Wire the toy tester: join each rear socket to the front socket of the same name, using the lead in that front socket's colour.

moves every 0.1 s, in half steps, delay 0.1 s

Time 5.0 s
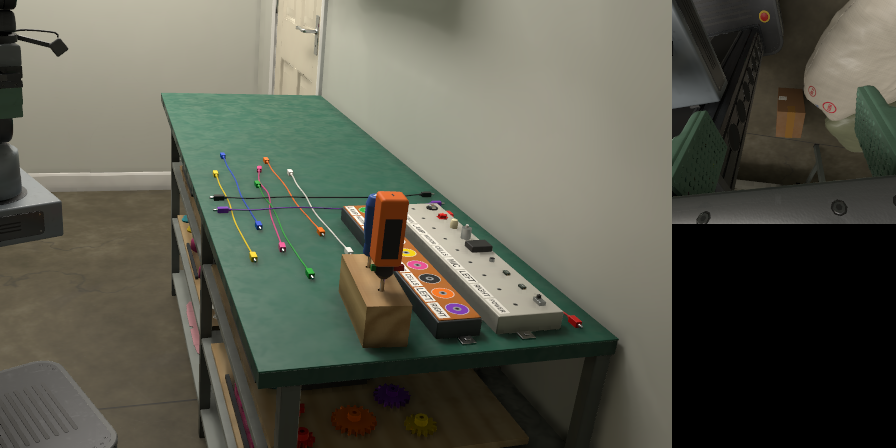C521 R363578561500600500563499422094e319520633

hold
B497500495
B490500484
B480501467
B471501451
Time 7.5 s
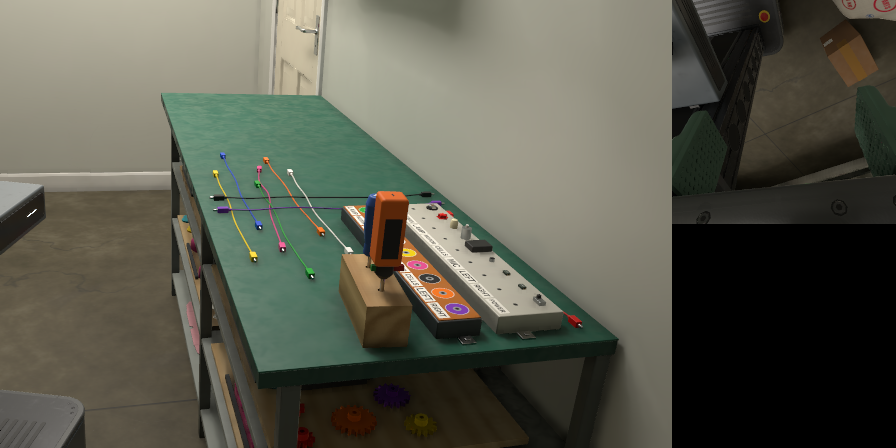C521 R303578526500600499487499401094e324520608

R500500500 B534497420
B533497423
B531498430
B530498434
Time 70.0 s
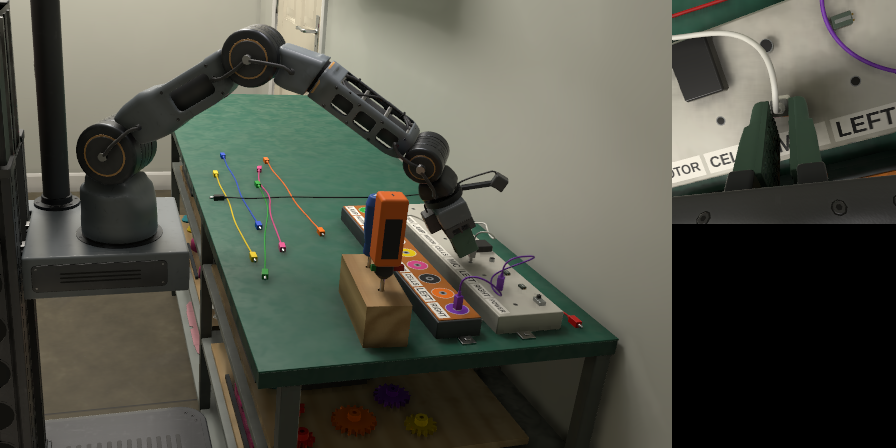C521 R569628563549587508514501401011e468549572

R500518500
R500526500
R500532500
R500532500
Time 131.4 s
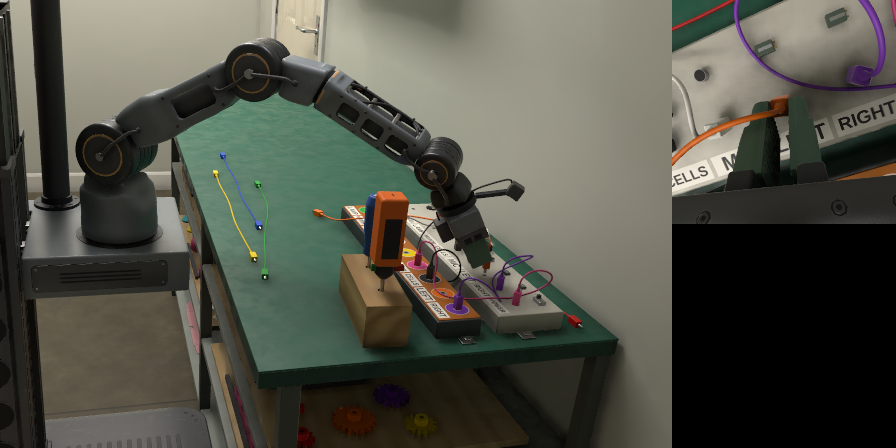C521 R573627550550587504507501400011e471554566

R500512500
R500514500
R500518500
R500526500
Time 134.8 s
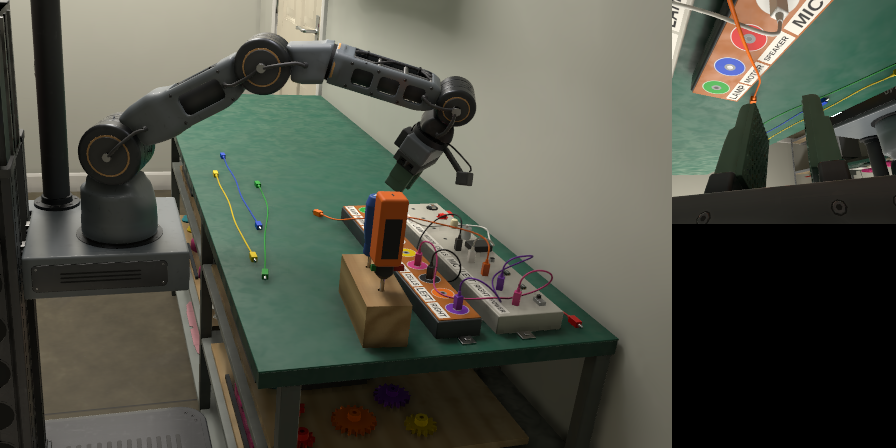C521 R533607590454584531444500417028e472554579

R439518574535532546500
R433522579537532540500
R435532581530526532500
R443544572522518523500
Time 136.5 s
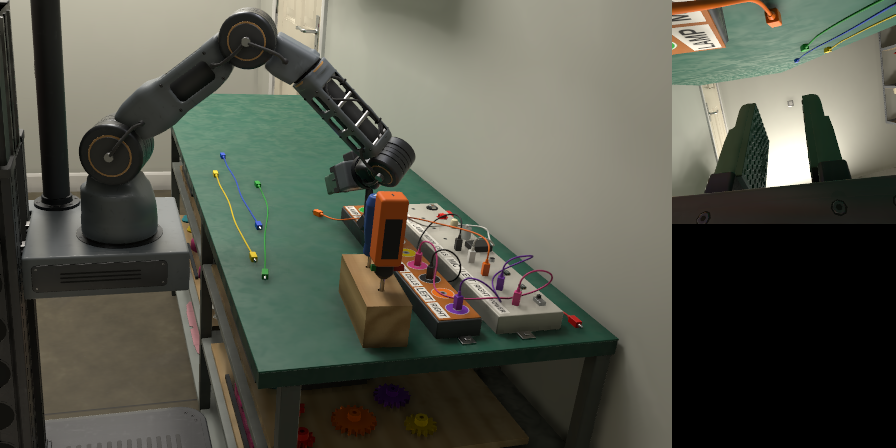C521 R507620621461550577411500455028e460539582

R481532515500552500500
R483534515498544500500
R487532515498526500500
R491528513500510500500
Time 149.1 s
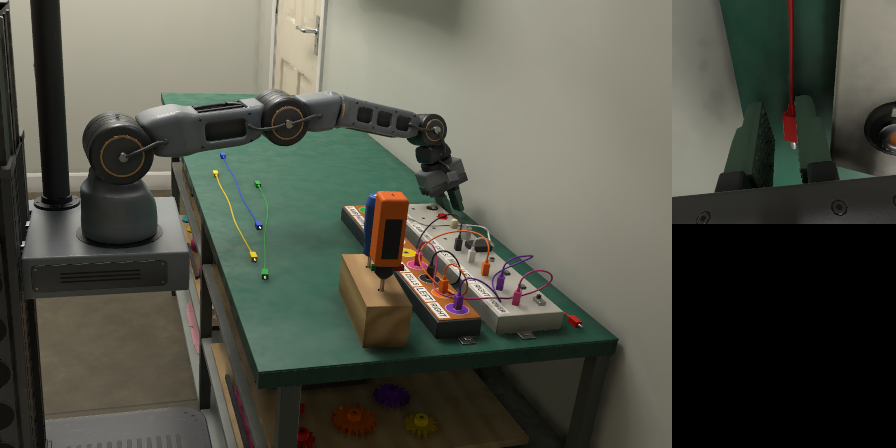C521 R576638643542591496415538464019e478585612

hold
R498512498498500500500
hold
hold
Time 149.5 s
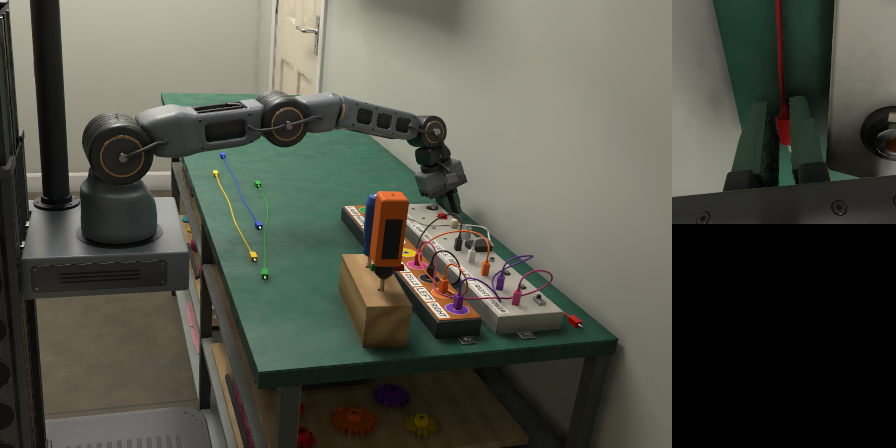C521 R576639643542591496415538464012e478585612

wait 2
R496498504
R493490513
R486484529502500496500
R479480544504500494500
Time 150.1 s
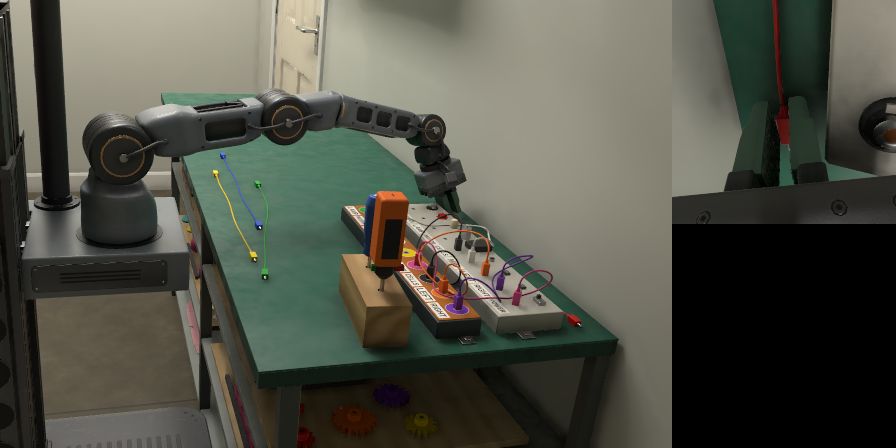C521 R575638645542591496415538464011e476582614

R464484563503500492500
R451492580501500492500
R432494587500498500500
R419498580497494510500
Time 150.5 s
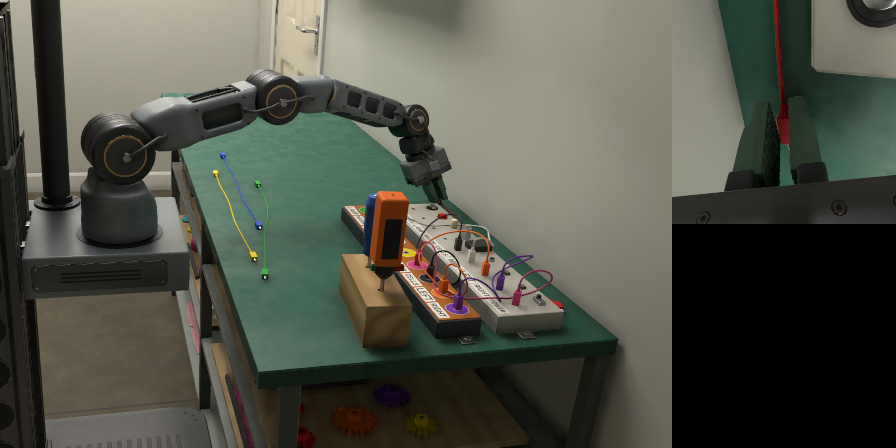C521 R566635660547588497417543465011e470573621

R407500569488488523500
R400502557482484533500
R405504541480484535500
R416508528484486531500
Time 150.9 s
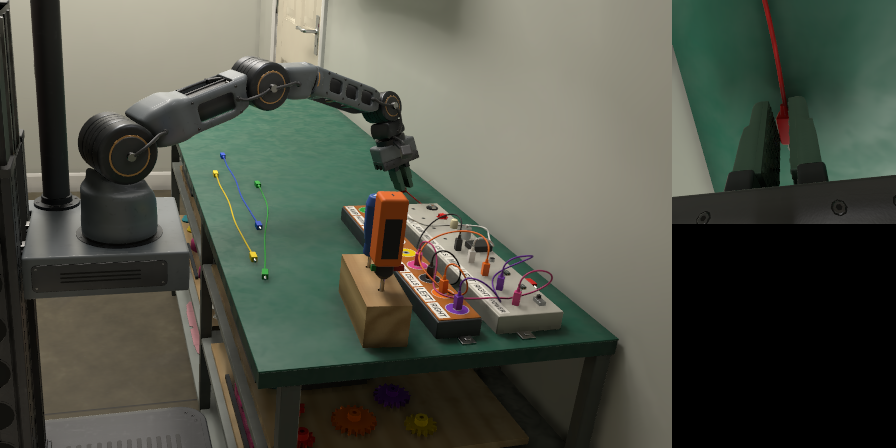C521 R546635674531595492415524454011e464571628

R433514521489490521500
R449516516495494512500
R467516508
R480514503
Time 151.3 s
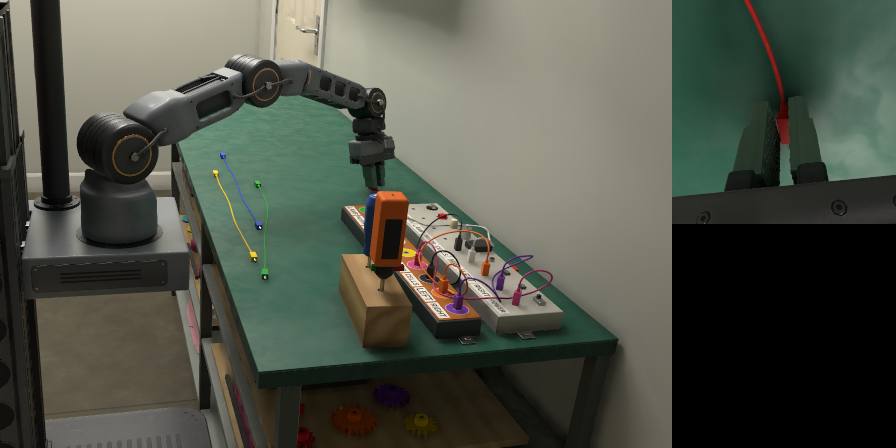C521 R532638679518597487416509447011e461569631

R492508501
hold
hold
R498506500498500500517
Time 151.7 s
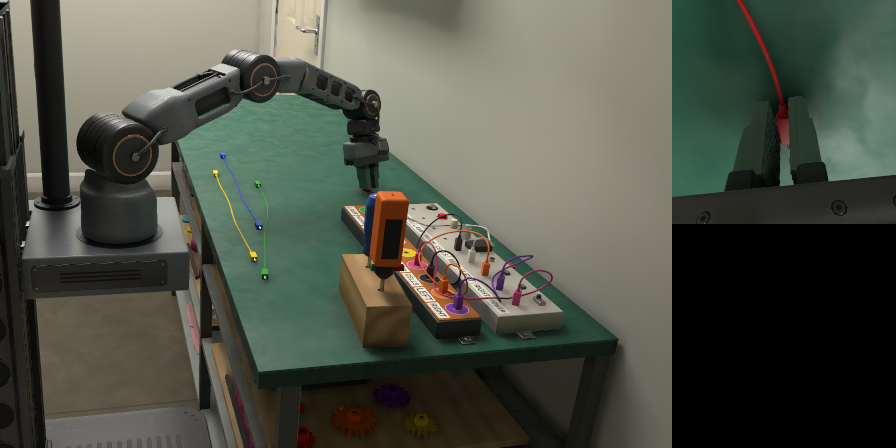C521 R531639679518597487416509447011e460568631

hold
hold
hold
hold
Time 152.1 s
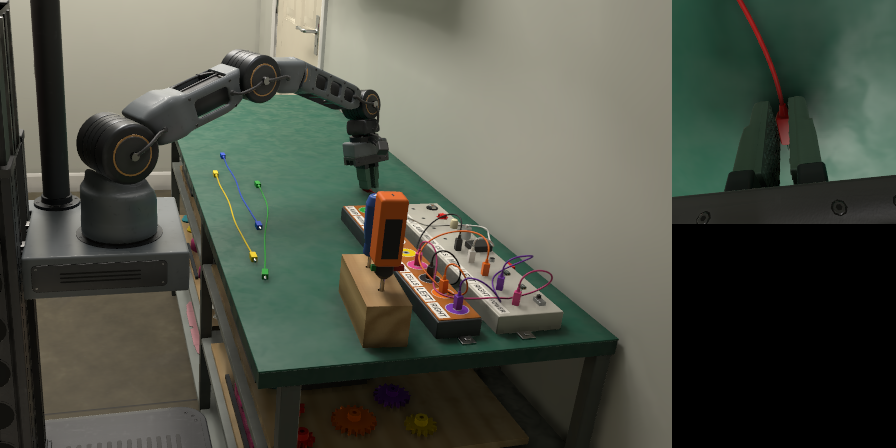C521 R530640679519597487416509447017e460569631

hold
hold
hold
R500496500502500502500
R502488498506502504500
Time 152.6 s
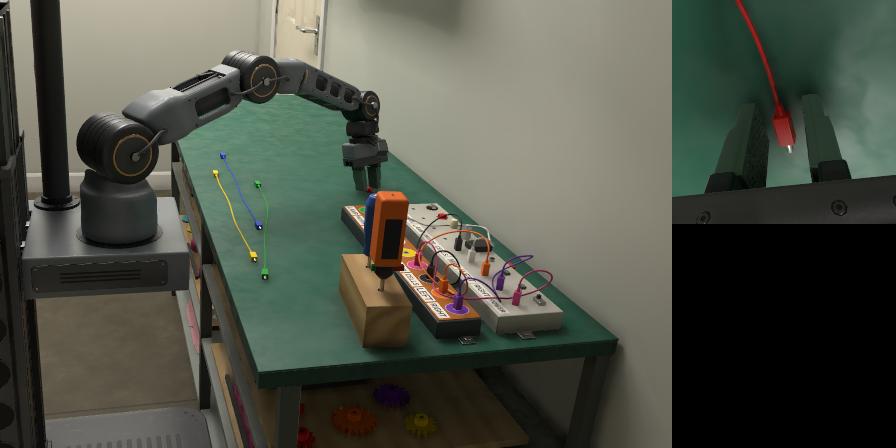C521 R530640679518597487416509447028e460569631

R504482496515502511500
R502486494528502522500
R504488494540504529500
R504488494546504531500
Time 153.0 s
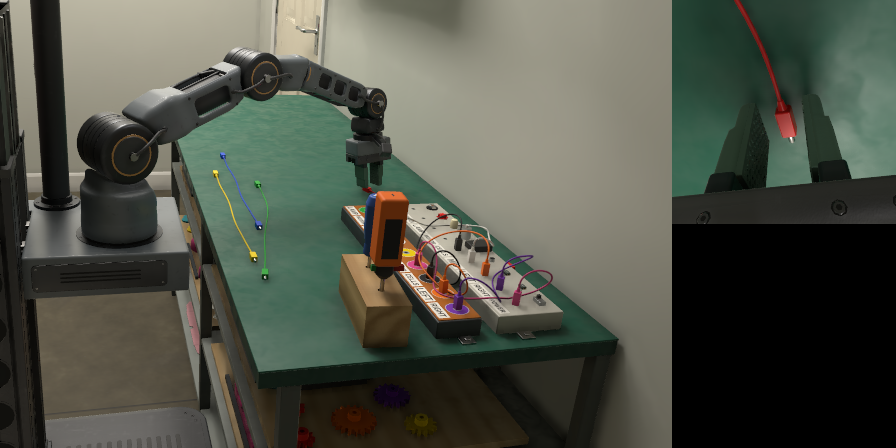C521 R531637678507600502414507450028e463566625

R504490494548502531500
R504492494548502533500
R504492496548502533500
R504494496548502531500
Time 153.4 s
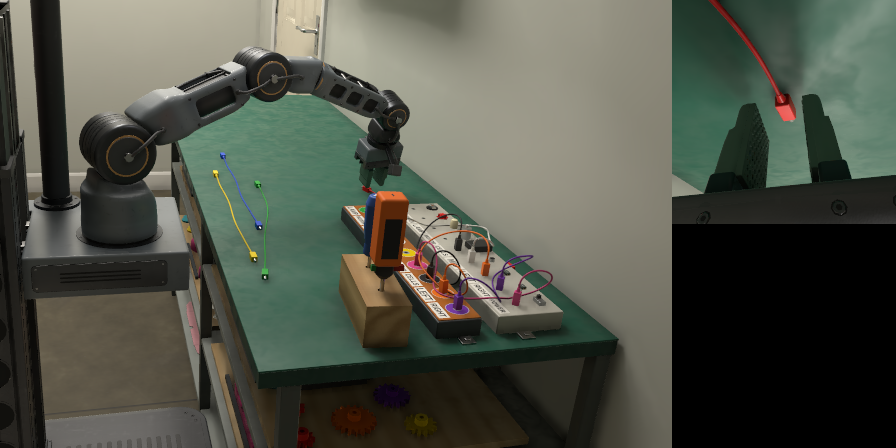C521 R531635677484592537412503453028e470567617

R502494496548502531500
R502492496550502531500
R504492496548502527500
R504490494542500523500
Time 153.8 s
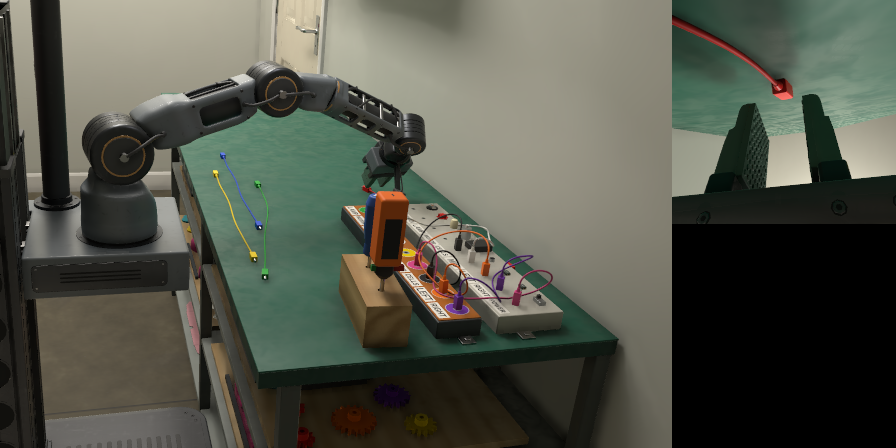C521 R532633676466566567411500455028e476574610

R502488496529500516500
R502486496513500507500
R500486498504500502500
hold
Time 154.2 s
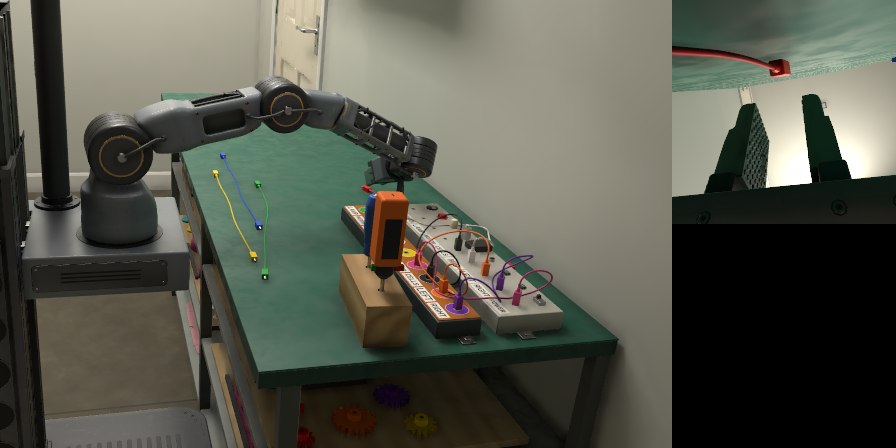C521 R533630675461550577411500455028e477577608

hold
hold
R497508508498502500500
R493518515498504500500
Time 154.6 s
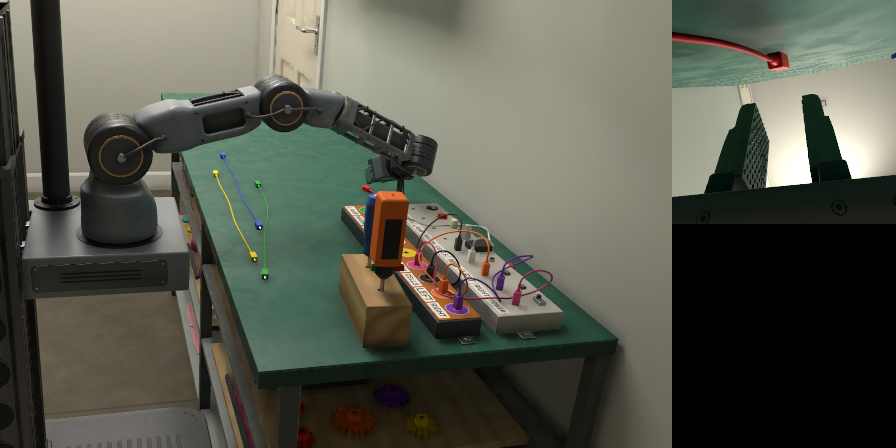C521 R532631675461550577411500455028e477576609

R489522521500504500500
R489524521
R491524519500502500500
R493520515
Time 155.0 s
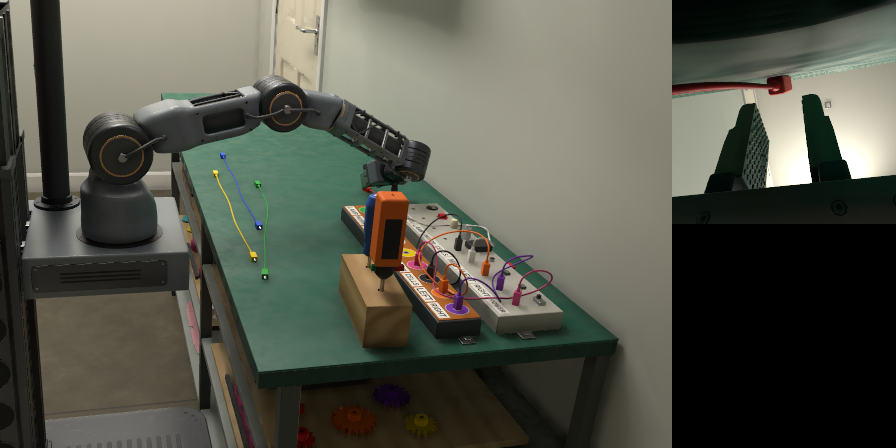C521 R530636680463550578410500457028e477578611

R497516508
R498514502
hold
R500504500
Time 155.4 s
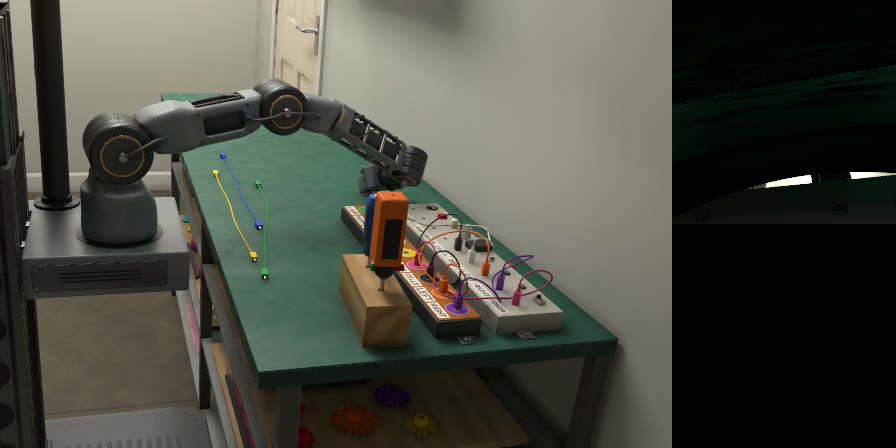C521 R530638681463550578410500457028e477579612

hold
R500504500498500502472
hold
hold
R500504500500500500500
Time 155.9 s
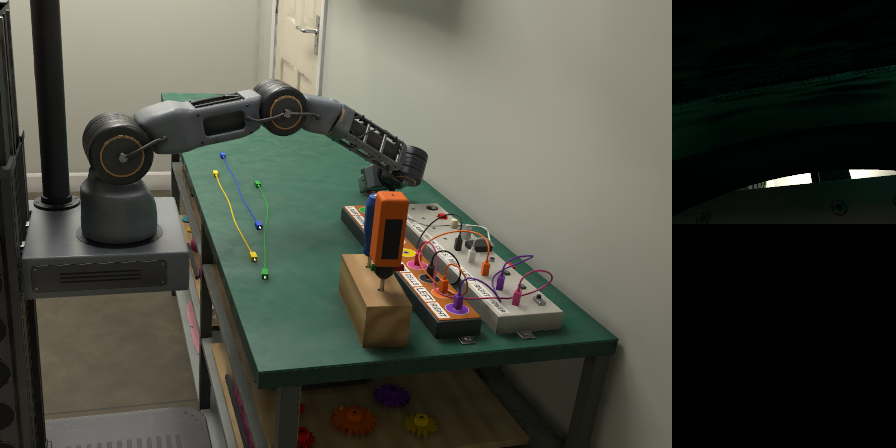C521 R530638681463550578410500457027e477579612

hold
hold
hold
hold
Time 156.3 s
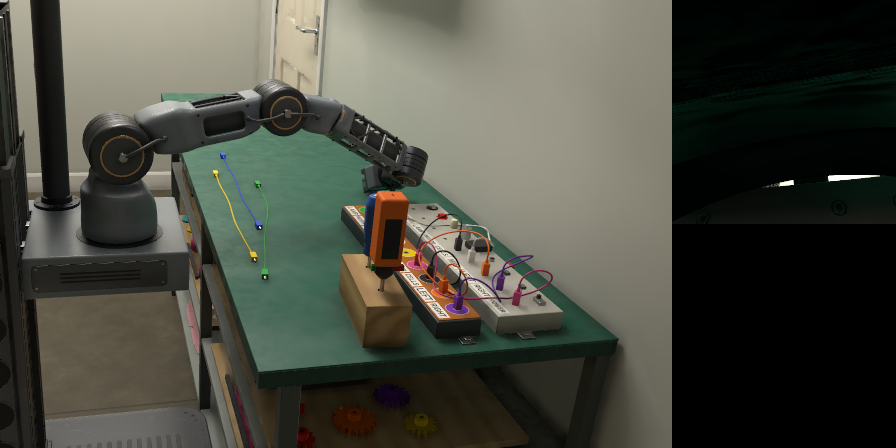C521 R530638681463550578409500458011e477579612

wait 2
R489488509500498500500
R475470522500494498500
R453454547502488496500
R432454567502480494500
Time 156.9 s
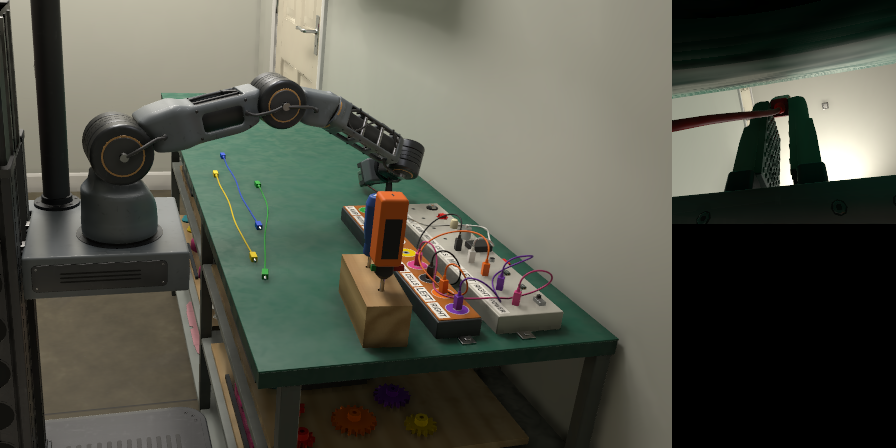C521 R525632686460550577412502453011e474574614

R417458580503476488500
R414462584505474484500
R412468586507472479500
R412472586508470473500
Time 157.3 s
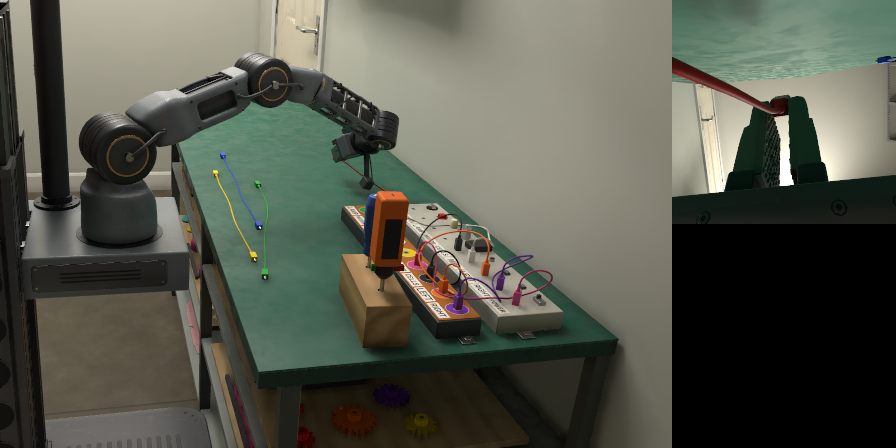C521 R506624705452553570423514437011e465567624

R410472585512470469500
R410474585516468465500
R410476585517466463500
R410476583521466458500
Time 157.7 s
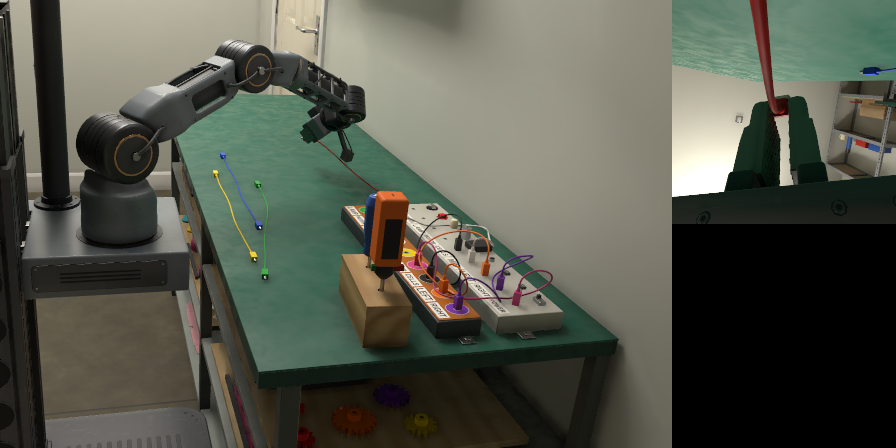C521 R486618724451559564448538424011e455564633

R411476578523466458500
R411476576523466458500
R409476569523466460500
R415474548522470464500
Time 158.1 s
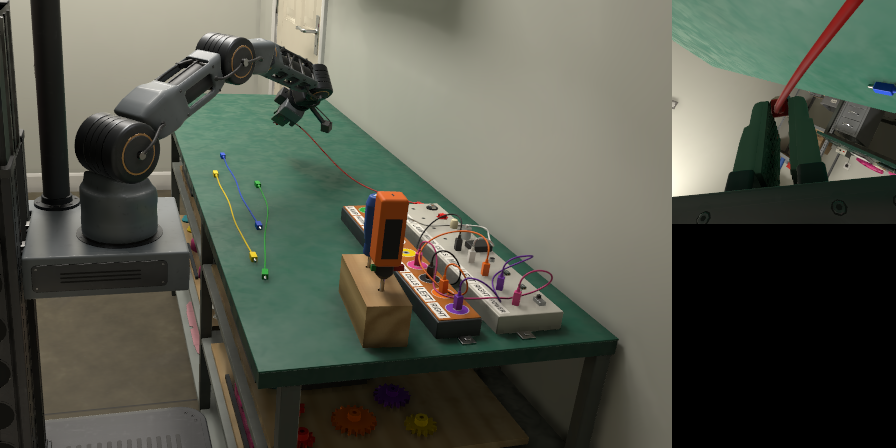C521 R468614739453563562480560423011e447562639

R448476496512478471500
R486482441502488476500
R520486406498496478500
R539492395496498476500
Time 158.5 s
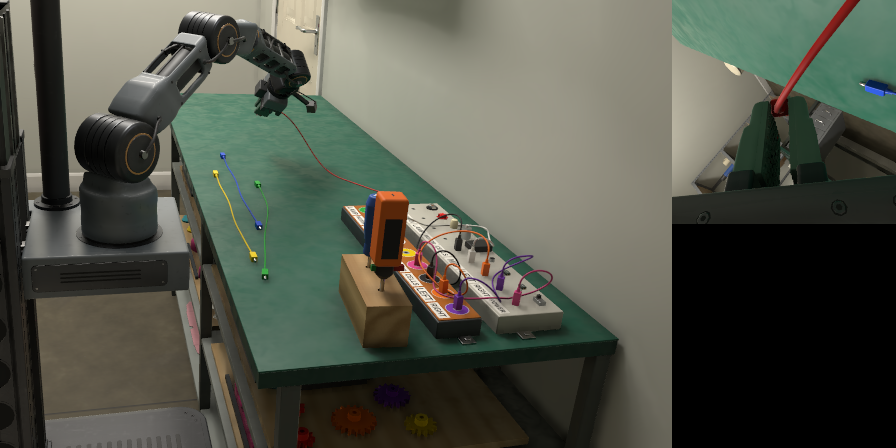C521 R461609732461569561506568427011e438547633

R548496390496500474500
R554498388498500472500
R558496384500498468500
R560498384498498466500
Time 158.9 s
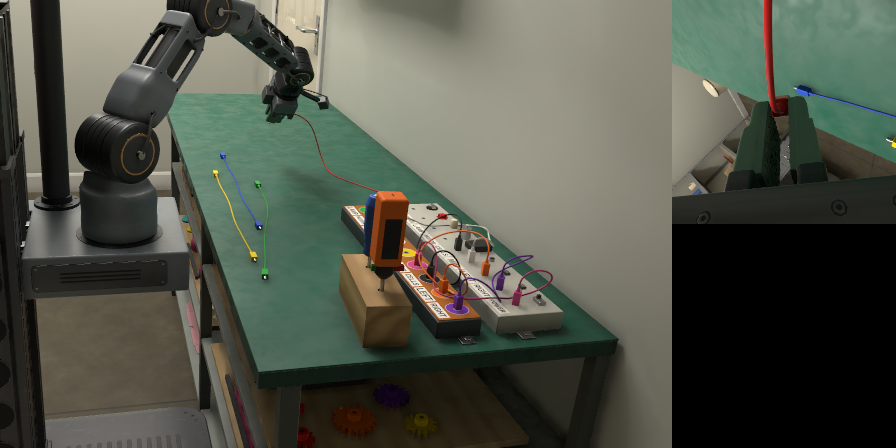C521 R472608708476576560521564426011e436534618

R560498384496500466500
R560498384496500466500
R562498383495498464500
R562500385493498464500
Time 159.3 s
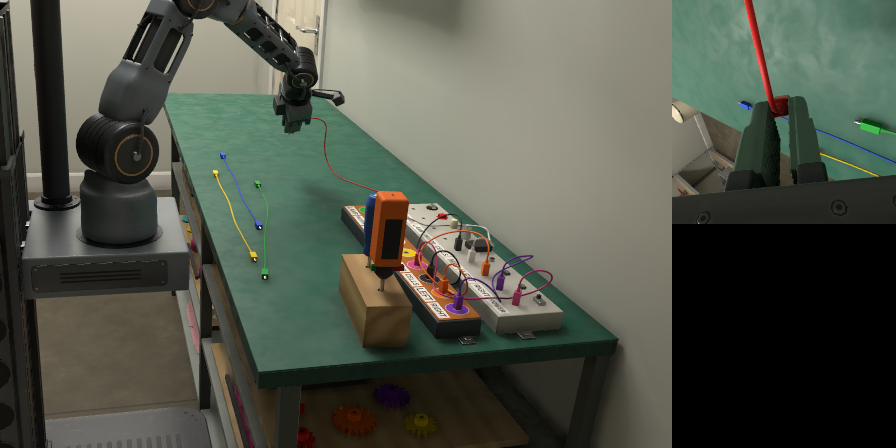C521 R483608686494581559536557426011e432527607

R562500385492500465500
R562500385490500465500
R562500385488500465500
R564502383486502465500
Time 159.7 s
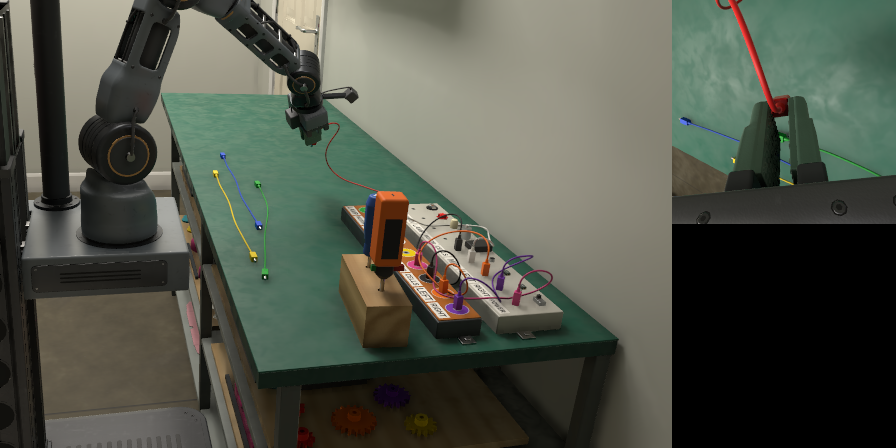C521 R498607658518583553552537423011e427522594

R564502385484502469500
R564502387482504471500
R564504385482506475500
R564504385483510479500
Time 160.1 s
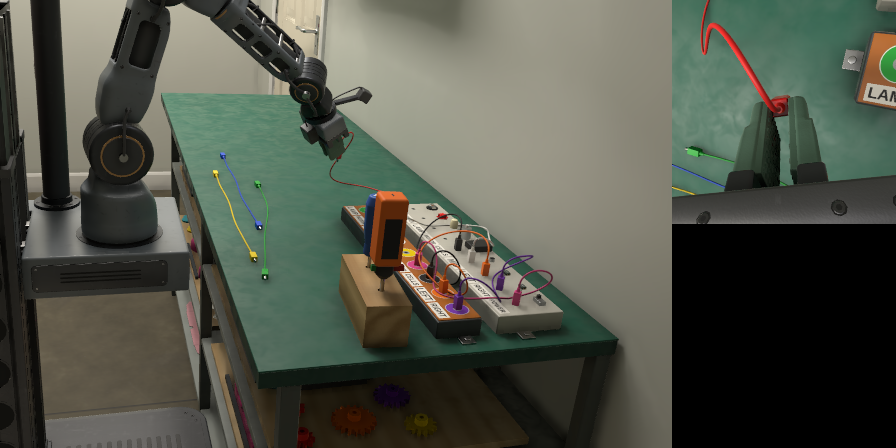C521 R511608634538583542556516419011e425521588

R564506387483514483500
R564510387485516487500
R564518387487518491500
R563528393490518497500
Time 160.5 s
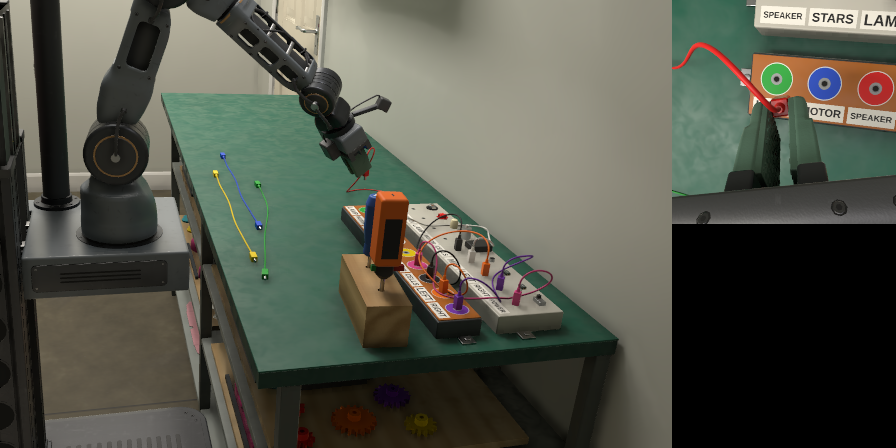C521 R524610609550582528548501412011e430522585

R548550414494516504500
R534570441497512510500
R518564469497506510500
R507546489499504508500
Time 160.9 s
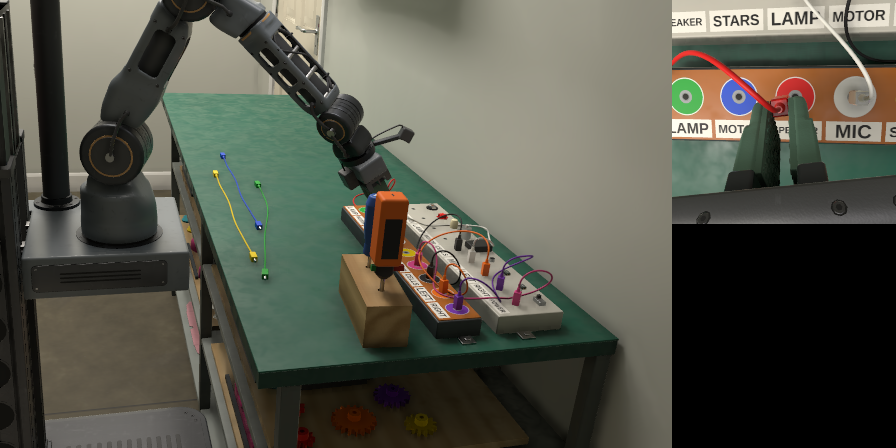C521 R532622596547586521541500409011e442527583

R500522498500502504500
hold
hold
hold
R502504500
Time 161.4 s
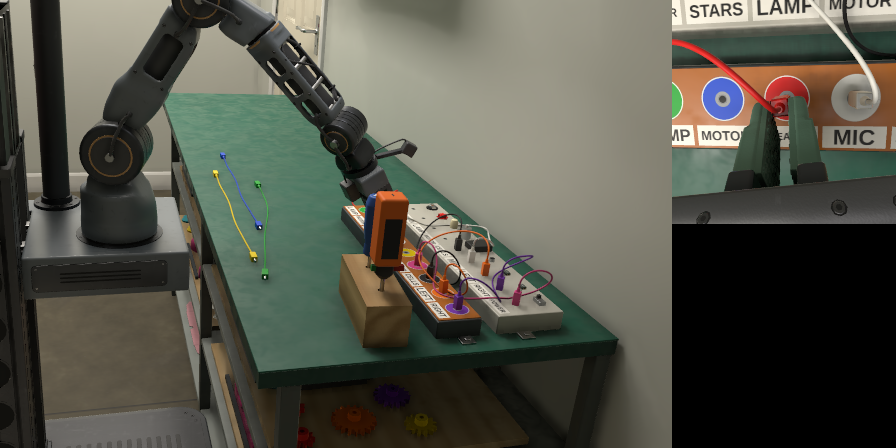C521 R532625596546586521541501409011e444528583

R504506498
R502508498
R500510500
R500510500
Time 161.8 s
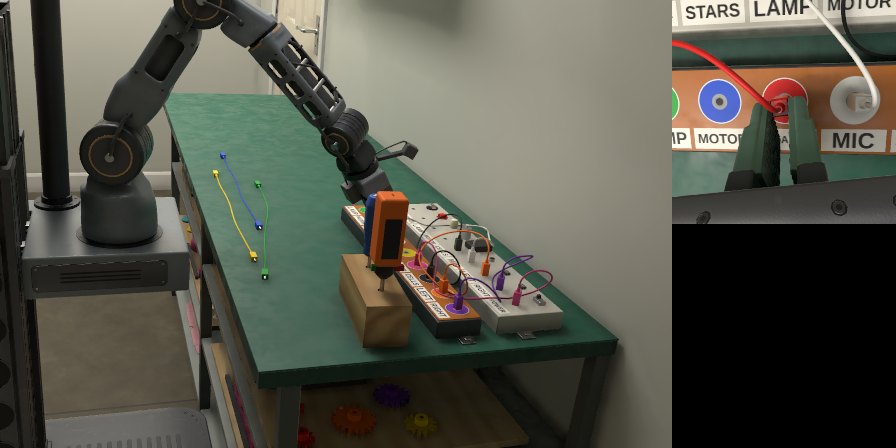C521 R532627596546586521540501409011e445528583

R500510500
R500512500
R500518500
R500526500
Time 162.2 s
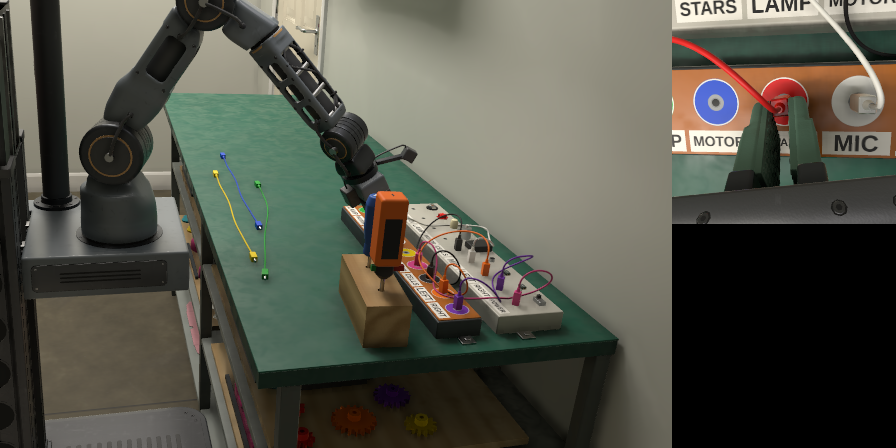C521 R532628596546586521540501409011e446529583

R500532500
R500530500
hold
R500508500
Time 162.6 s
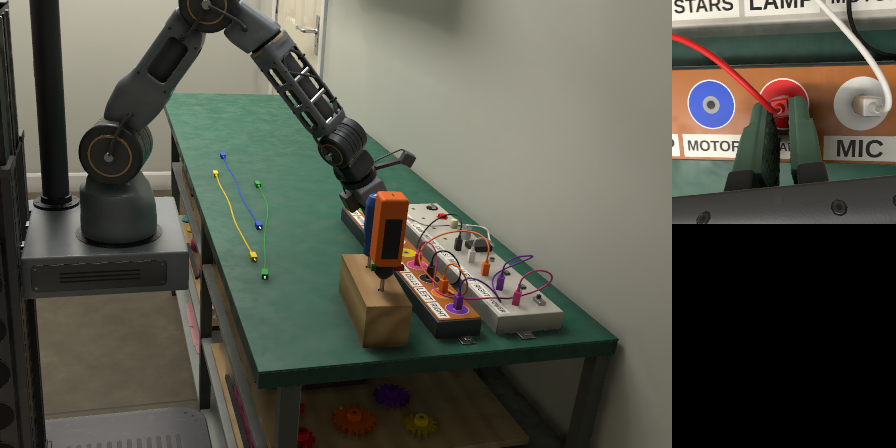C521 R533630596547585522541501409011e447530583

R500498500
R500496500
hold
hold
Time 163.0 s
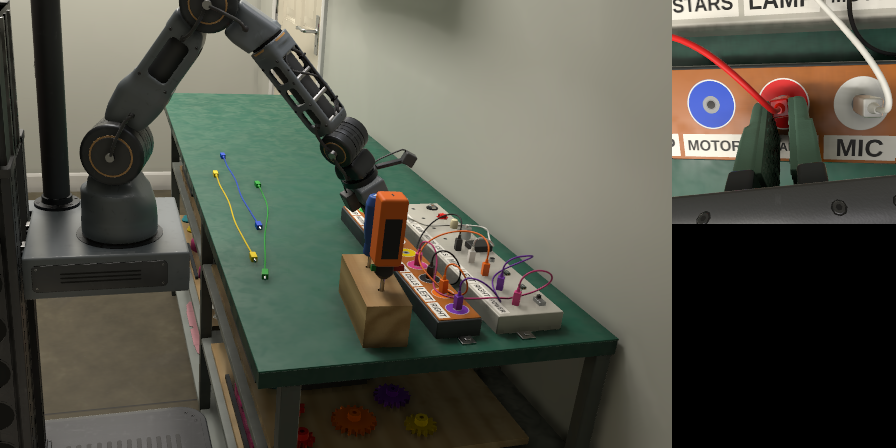C521 R533630596546587521540501409011e447530583

R500496498500500500517
hold
hold
hold
R498498500
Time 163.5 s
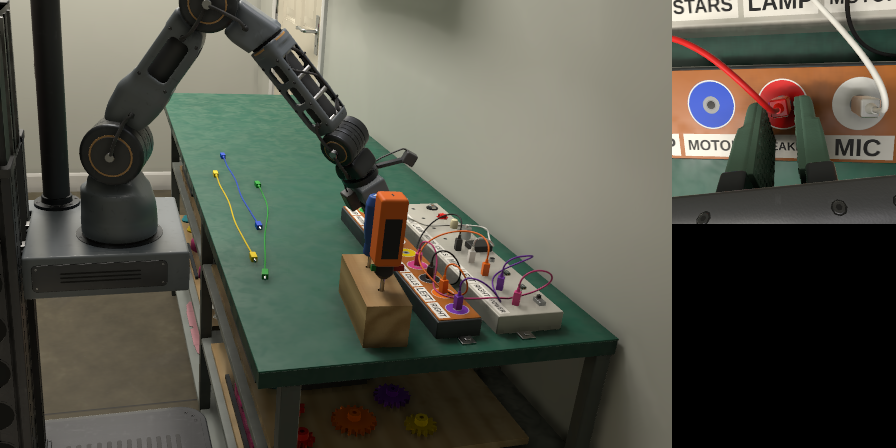C521 R533629595546586521540501409027e447529583

hold
R498498500
R492482497
R486460495500498500500
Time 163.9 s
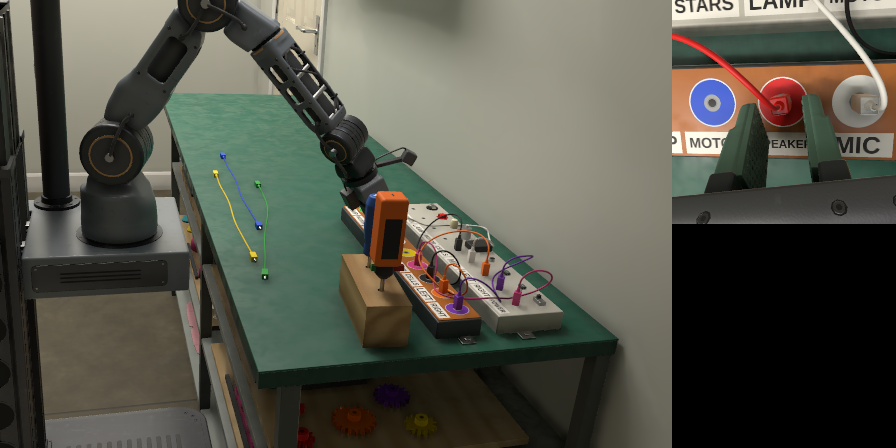C521 R532628595545587521540501409028e445528583

R477428494498492504500
R474410498495484512500
R481420519489470519500
R493442547484460525500
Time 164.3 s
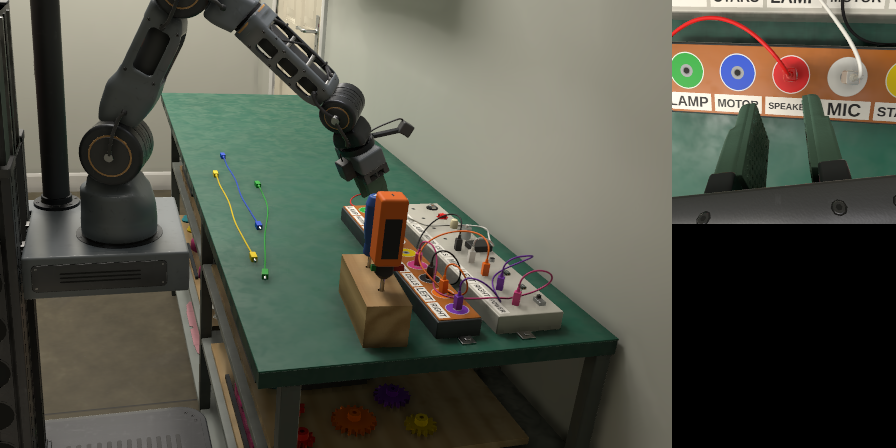C521 R527611596536590523552501414028e436524582

R504468560478454528500
R510488563476450526500
R512498561476450524500
R512502561471450522500
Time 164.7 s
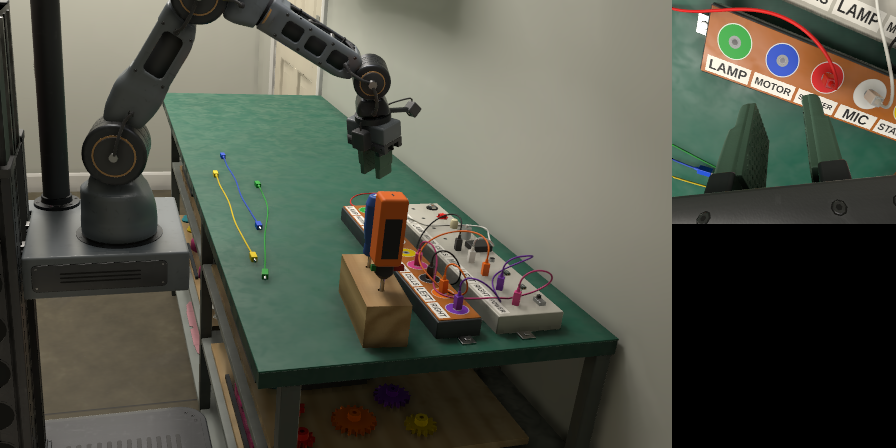C521 R529607609510599514579500439028e445529588

R512504561469452518500
R512506561469452516500
R510508559469450512500
R510510559467450508500
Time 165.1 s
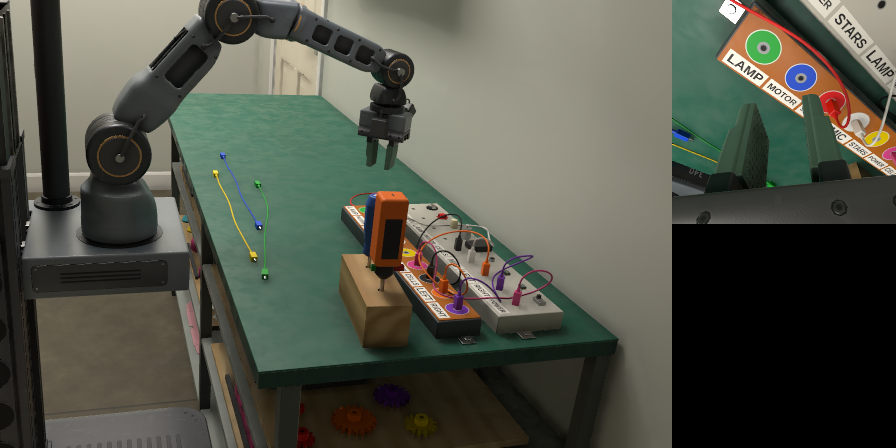C521 R531608623497600491596500472028e455538599

R510510561464450507500
R510510561464450503500
R508512560466450498500
R508512558466450496500
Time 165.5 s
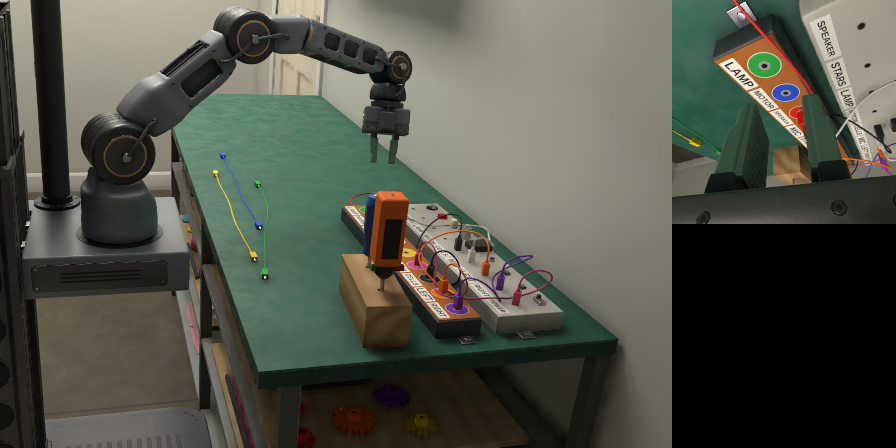C521 R533610636503593464600500510028e459548612

R508512558465450492500
R508514558467452488500
R508514560469450484500
R508514560469450482500
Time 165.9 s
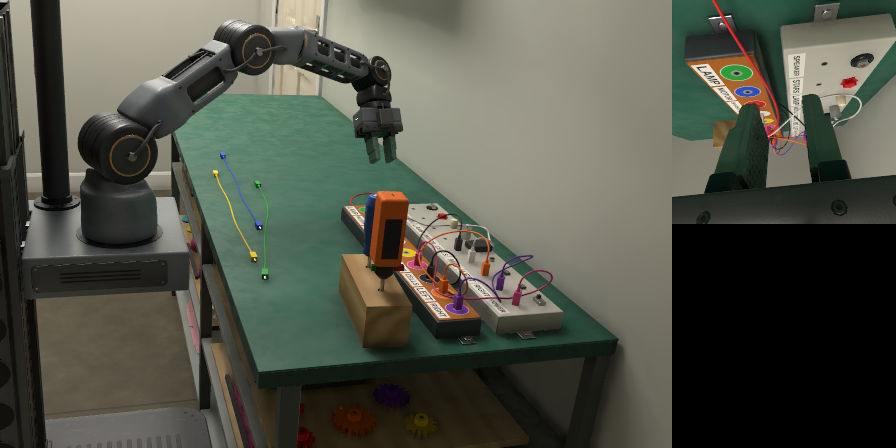C521 R535613649527580447589500545028e457554623

R508516560471450480500
R508520562472450478500
R509524566476452476500
R513530569480456477500
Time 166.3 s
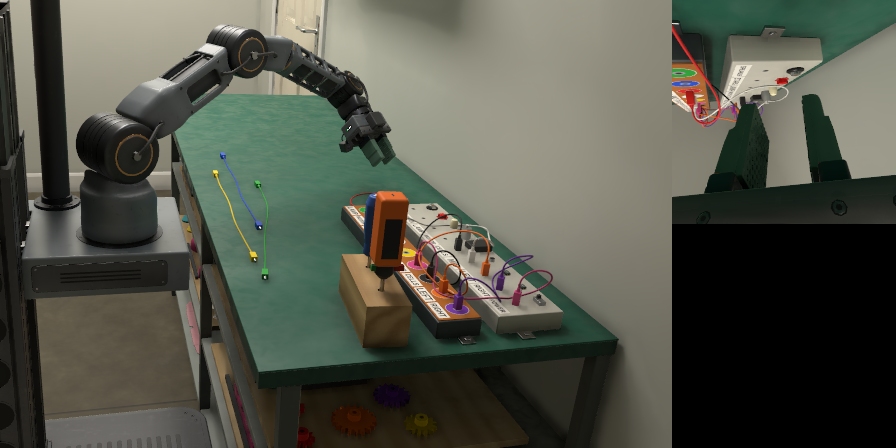C521 R537617663559561447566500575028e453557631

R519546567485466481500
R524556558491476487500
R524550532497488492500
R519536509
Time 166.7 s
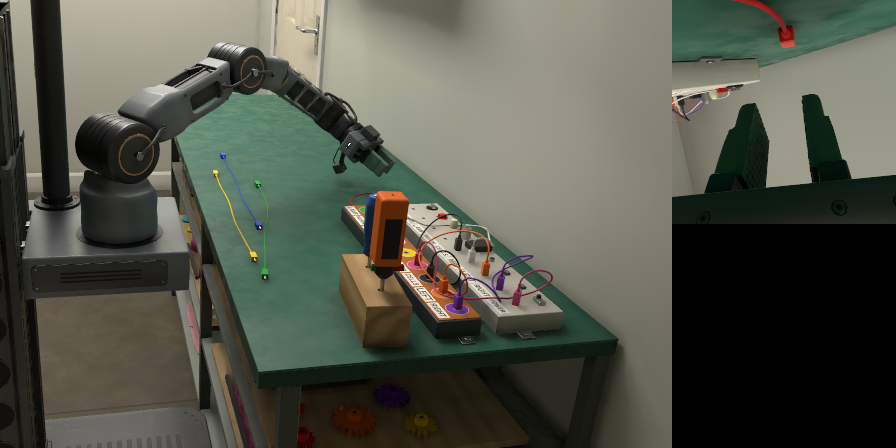C521 R541628675574550456551501586028e453569637

R510518497
R504506498500500500500
hold
R500500498
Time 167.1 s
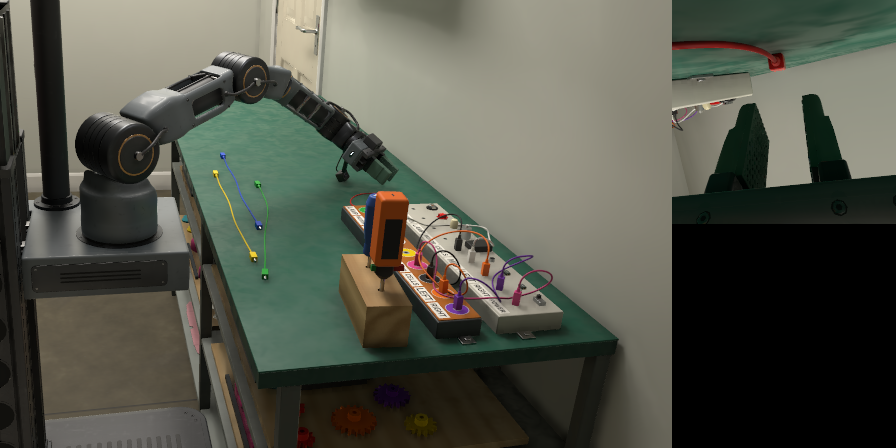C521 R543630674574550456551500586028e454571638

hold
R502500498
R508508495500502500500
R515516489500506500500
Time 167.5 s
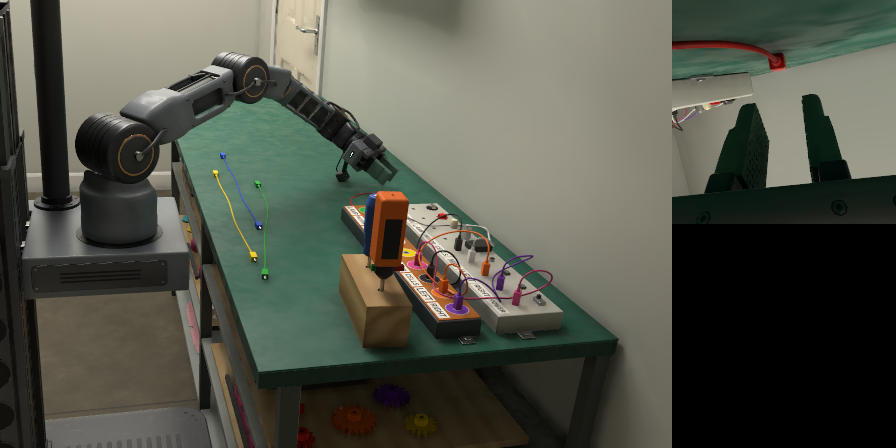C521 R543631674574550455551500586028e455572638

R521522486500508500500
R523524484500506500500
R519522487
R515520491
